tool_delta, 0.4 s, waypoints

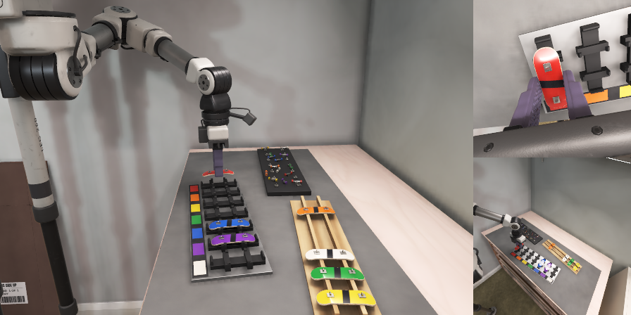R -53 312 848, 0 100 0, 13 -1 -99, 27. Base. Camera 375, -1 31 95, 100 2 0

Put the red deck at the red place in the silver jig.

R499500510500500500495 B500500500
